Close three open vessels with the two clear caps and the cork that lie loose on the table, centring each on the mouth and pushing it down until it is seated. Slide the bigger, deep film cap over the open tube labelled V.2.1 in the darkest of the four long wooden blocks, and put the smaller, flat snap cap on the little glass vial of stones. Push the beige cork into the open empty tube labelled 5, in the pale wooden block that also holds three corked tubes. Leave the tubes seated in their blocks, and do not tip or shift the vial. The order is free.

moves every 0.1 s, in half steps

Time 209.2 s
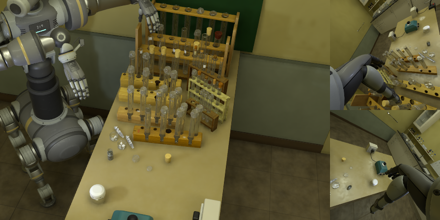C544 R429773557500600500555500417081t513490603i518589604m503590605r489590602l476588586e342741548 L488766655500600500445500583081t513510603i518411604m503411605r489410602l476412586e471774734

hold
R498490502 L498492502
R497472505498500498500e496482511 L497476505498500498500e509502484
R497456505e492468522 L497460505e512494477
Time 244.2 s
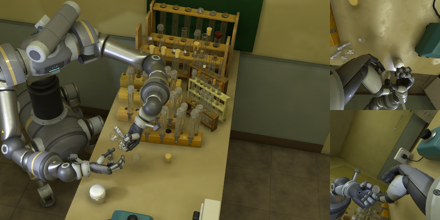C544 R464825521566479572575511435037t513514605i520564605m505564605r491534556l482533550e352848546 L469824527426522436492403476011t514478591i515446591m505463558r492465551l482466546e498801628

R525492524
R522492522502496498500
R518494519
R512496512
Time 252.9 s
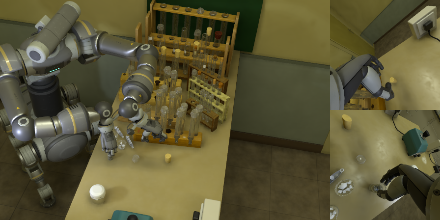C544 R453856553484595526538530413019t513523605i520554606m506555605r492535550l482534546e377803532 L499827538500600500400500497025t513487591i513434591m505464562r492466556l482468550e491778616

hold
R500500498
hold
R500502498
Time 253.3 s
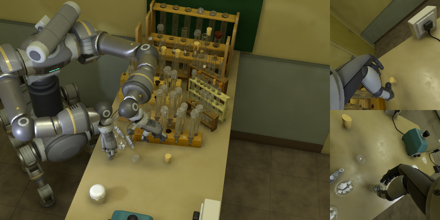C544 R453856553484595526538530413019t513523605i520554606m506555605r492535550l482534546e377803532 L499827538500600500400500497025t513487591i513434591m505464562r492466556l482468550e491778616

R498506500
R498506500
R500504502
hold
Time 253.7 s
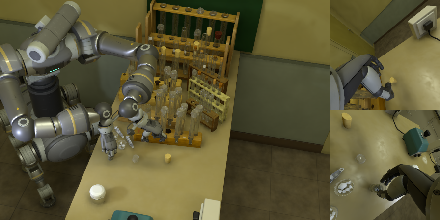C544 R452857553484595526538530413019t513523605i520554606m506555605r492535550l482534546e376804532 L499827538500600500400500497025t513487591i513434591m505464562r492466556l482468550e491778616

hold
R500500502
hold
R498500502
R496500501
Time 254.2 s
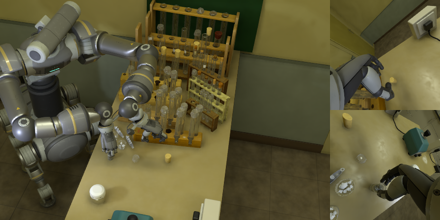C544 R452857554484595526538530413019t513523605i520554606m506555605r492535550l482534546e377804532 L499827538500600500400500497025t513487591i513434591m505464562r492466556l482468550e491778616

R496500499
hold
R500500502
R503500504
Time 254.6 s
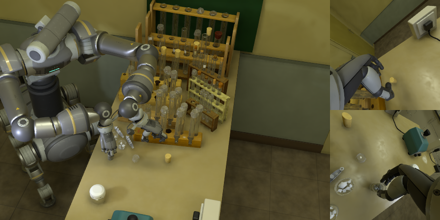C544 R452857554484595526538530413019t513523605i520554606m506555605r492535550l482534546e376804532 L499827538500600500400500497025t513487591i513434591m505464562r492466556l482468550e491778616

hold
hold
hold
R498500500498498498500
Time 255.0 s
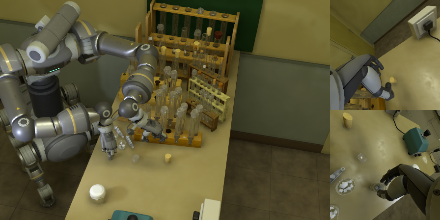C544 R452857554484595526538530413019t513523605i520554606m506555605r492535550l482534546e377804532 L499827538500600500400500497025t513487591i513434591m505464562r492466556l482468550e491778616

R496500503493498497500
R496500503491500498500
R498500502491502496500
R501502504489500494500
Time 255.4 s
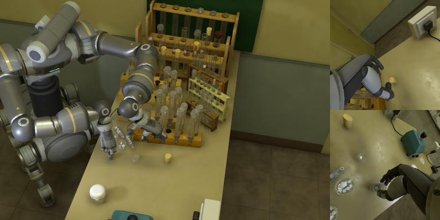C544 R452857554486597520539524411019t513523605i520554606m506555605r492535550l482534546e376804532 L499827538500600500400500497025t513487591i513434591m505464562r492466556l482468550e491778616

R501502504487500494500
R501500504485500495500
R499500504484500493500
R496500503484500493500
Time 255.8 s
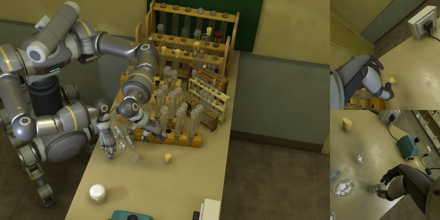C544 R452857555491599510540513409019t513523605i520554606m506555605r492535550l482534546e377803532 L499827538500600500400500497025t513487591i513434591m505464562r492466556l482468550e491778616

R496502503485500495500
R499502504485500495500
R499502504482500493500
R498502502482500493500
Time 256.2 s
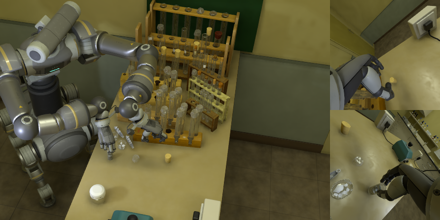C544 R451858555496600497540499409019t513523605i520554606m506555605r492535550l482534546e379803533 L499827538500600500400500497025t513487591i513434591m505464562r492466556l482468550e491778616

R498502502489500494500
R498502502493500497500
hold
R500502500
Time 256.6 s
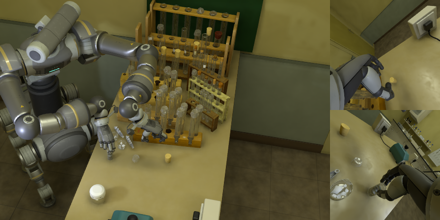C544 R451858555498600491540492409019t513523605i520554606m506555605r492535550l482534546e379803533 L499827538500600500400500497025t513487591i513434591m505464562r492466556l482468550e491778616

R502502498
hold
hold
hold
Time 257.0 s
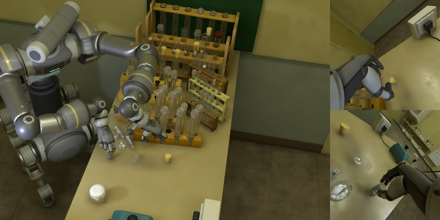C544 R451858555498600491540493409019t513523605i520554606m506555605r492535550l482534546e379803533 L499827538500600500400500497025t513487591i513434591m505464562r492466556l482468550e491778616

hold
hold
Rt501503500i500499500m500499500
Rt501500500i500499500m500499500
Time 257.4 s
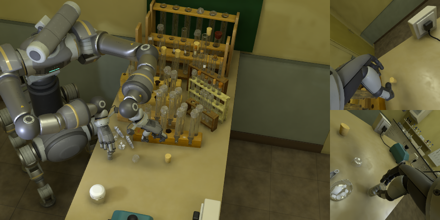C544 R451858555498600491540493409019t513522605i520554606m506555605r492535550l482534546e379803533 L499827538500600500400500497025t513487591i513434591m505464562r492466556l482468550e491778616

Rt500499500i500501500m500501500
hold
Rt500499500i500502500m500502500
Rt500499500i500502500
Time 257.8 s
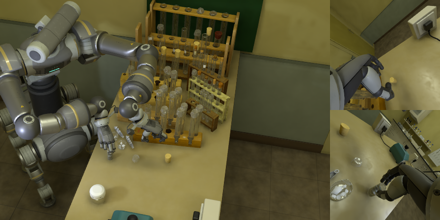C544 R451858555498600491540493409022t513521605i520555606m506556606r492535550l482534546e379803533 L499827538500600500400500497025t513487591i513434591m505464562r492466556l482468550e491778616

Rt500495500i500505500m500505500
Rt499494500i500508500m500507500r500499502l500500501
Rr500499504
Rt500498500l500500501
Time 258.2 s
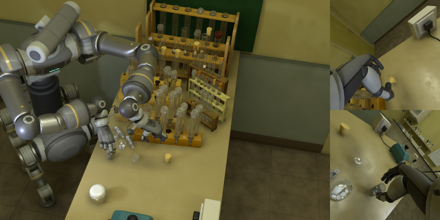C544 R451858555498600491540493409034t513516605i520562606m506562606r492534552l482534547e379803533 L499827538500600500400500497025t513487591i513434591m505464562r492466556l482468550e491778616

Ri500501500r500499502l500500501
Rr500500502l500500501
Rl501499503
Rr500500501
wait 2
R500496500
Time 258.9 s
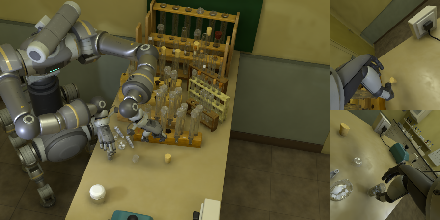C544 R451858555498600491540493409036t513515605i520564606m506563606r492534556l482533550e379803533 L499827538500600500400500497025t513487591i513434591m505464562r492466556l482468550e491778616

R500488500
R500480498
R498478498
R498480500
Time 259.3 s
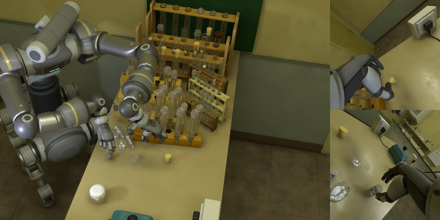C544 R451854555499600491540493409036t513515605i520564606m506563606r492534555l482533550e379801533 L499827538500600500400500497025t513487591i513434591m505464562r492466556l482468550e491778616

R498486500
R498494500
R498498500
hold
hold
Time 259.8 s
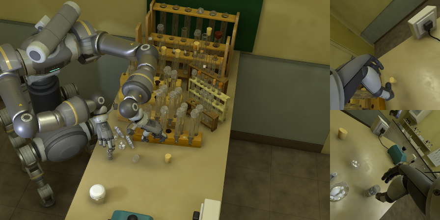C544 R451853555498600491540493409036t513515605i520564606m506563606r492534555l482533550e379800533 L499827538500600500400500497025t513487591i513434591m505464562r492466556l482468550e491778616

hold
Rt503502500i500503500
Rt523512498i501519499m500510502r500499504l500500501
Rt540531488i502535492m499528502r498508529l499500514
Rt541547474i502546481m498553489r494543545l494518533
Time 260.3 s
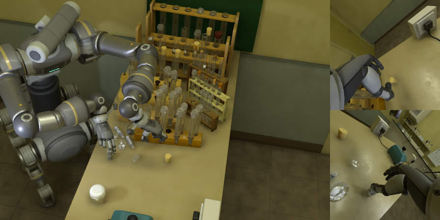C544 R451853555498600491540493409040t544533600i522589602m506582609r492534574l482532559e379800533 L499827538500600500400500497025t513487591i513434591m505464562r492466556l482468550e491778616

Rt519555463i501538478m498551480r493580526l485553531
Rt496545467i500521485m499531484r494575502l485565510
Rt488527479i500509491r499548482l487550491
Rt494509492i499500500m499500500r501514491l496518491
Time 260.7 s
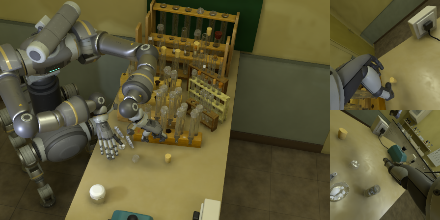C544 R451853555498600491540493409024t552585563i522619583m504624591r485617587l466597578e379800533 L499827538500600500400500497025t513487591i513434591m505464562r492466556l482468550e491778616

Rt497496503i495482515m499482511r501499501l498504496
Rt495483511i492454525m499443512r502461515l502483509
Rt485471511i493431519m501420484r505426498l509453507
Rt475463503i498440507m502435462r506426467l515438482
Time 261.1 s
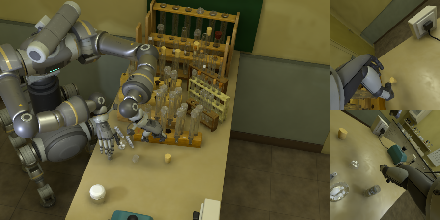C544 R451853555498600491540493409000t540565574i513565608m504552594r489559596l471565588e379800533 L499827538500600500400500497025t513487591i513434591m505464562r492466556l482468550e491778616

Rt475468495i500464498m502470461r504456455l512454467
Rt483480495i501487497l508482469
Rt491490496i500498499m500499493
Rt496497498i501497499r500500497l501500495
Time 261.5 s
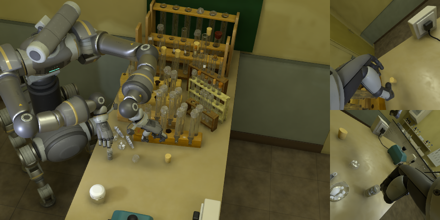C544 R451853555498600491540493409000t520538569i514541605m505537563r491533556l481532553e379800533 L499827538500600500400500497025t513487591i513434591m505464562r492466556l482468550e491778616

R500504500t498499499i500499500l500500497
R500508500t499499499
R500512500t499500499i500501500
R500514500t499500499
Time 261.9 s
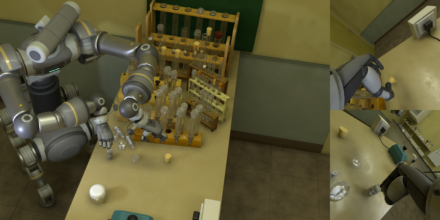C544 R451855555498600491540493409000t518537568i515540604m505536563r491534555l481532551e379800533 L499827538500600500400500497025t513487591i513434591m505464562r492466556l482468550e491778616

R500514500
R500512498
R500512498i499500500
R500512500
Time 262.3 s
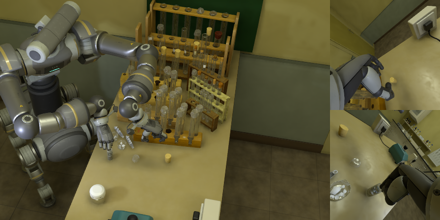C544 R451857555499600491540492409000t518537567i515538604m505536563r491534555l481532551e379802533 L499826538500600500400500497025t513487591i513434591m505464562r492466556l482468550e491778616

R500514500i500502501
R500518500i500502501
R498522500
Ri499504501
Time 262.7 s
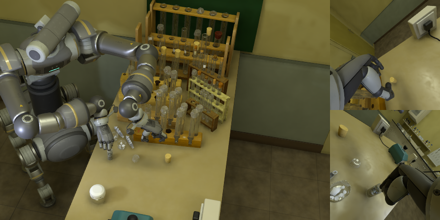C544 R451857555500600491540492409000t518537567i515537604m505536563r491534555l481532551e379802533 L499827538500600500400500497025t513487591i513434591m505464562r492466556l482468550e491778616

R498522502
hold
Ri499506502
hold
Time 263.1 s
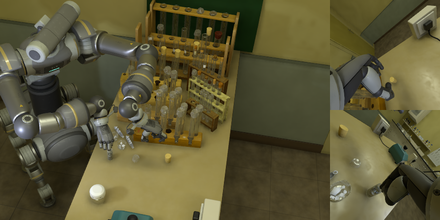C544 R451857555500600491540492409000t518536568i515537603m505536563r491534555l481532551e379802533 L499827538500600500400500497025t513487591i513434591m505464562r492466556l482468550e491778616

Ri499507502
R502494498i498508502
R500480500
R500464500i499505502
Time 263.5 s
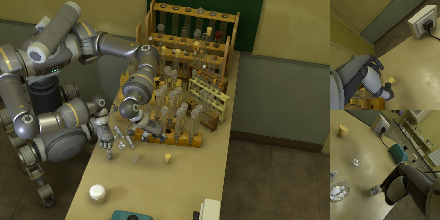C544 R451855555498600491540493409000t518537567i514541605m505536563r491534555l481532551e379801533 L499827538500600500400500497025t513487591i513434591m505464562r492466556l482468550e491778616

R498452502i500501500
R498460500i500499500
hold
Ri500498500
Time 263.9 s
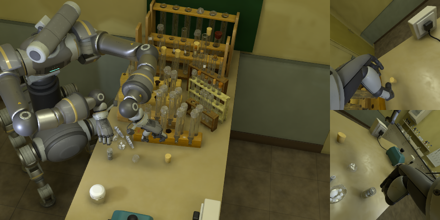C544 R451848555498600491540493409000t518537567i514541605m505536563r491534555l481532551e379797532 L499827538500600500400500497025t513487591i513434591m505464562r492466556l482468550e491778616

hold
hold
R500496500 L500504500
R500488500e497480507 L500508500502500500500e494498499
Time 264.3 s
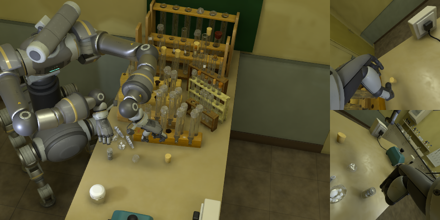C544 R451847555498600491540493409000t518537567i515539604m505536563r491534555l481532551e379796532 L499827538500600500400500497025t513487591i513434591m505464562r492466556l482468550e491778616

R500478500500500498500e494462513 Le486492499
R500468502498500498500e490450520 L498502500e480484502
R498466502e488448525 Le474484503
R500466500e485446527 Le470484502
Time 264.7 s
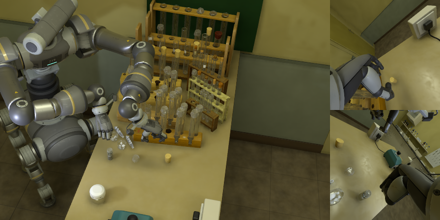C544 R451840555499599490540491409000t518537567i515539604m505536563r491534555l481532551e377786536 L499827538500600500400500497025t513487591i513434591m505464562r492466556l482468550e486774616

R500466500e485444529 L502506500e468482502
R500466500e485446529 Le466482502
R498470500e485452529 L500502502e466484502
R500476500e489460527 L500502500e467488500
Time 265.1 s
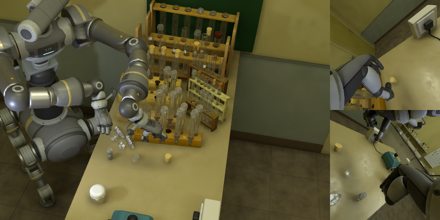C544 R451832555499600490540491409000t518537567i515539604m505536563r491534555l481532551e374774543 L499827538500600500400500497025t513487591i513434591m505464562r492466556l482468550e479770617

R500482500502500500500e492468522 L500500498e474490501
R500490498e495478515 L500500500e482492501
R502498498502500502500e498490509 Le490494502
R502502498e501498504
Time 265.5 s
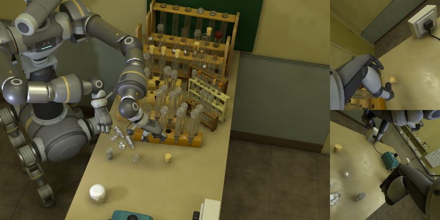C544 R451830555498600492540493409000t518537567i515539604m505536563r491534555l481532551e372769546 L499827538500600501400500497025t513487591i513434591m505464562r492466556l482468550e474769616

hold
hold
hold
hold
